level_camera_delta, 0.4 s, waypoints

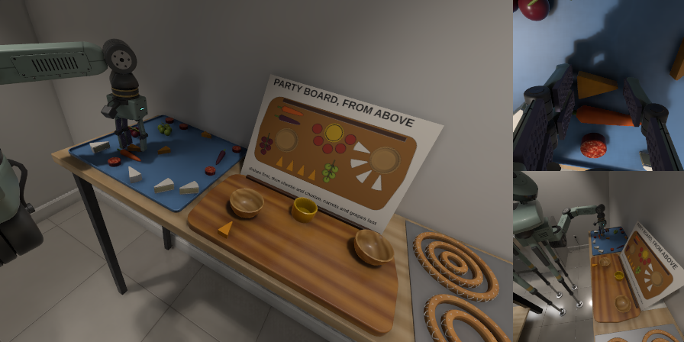R -316 404 622, 0 100 0, 98 0 -22, 47. Base. Camera 435, 10 58 81, 99 -16 0

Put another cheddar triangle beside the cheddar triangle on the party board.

R500508500500500500500 B500500500
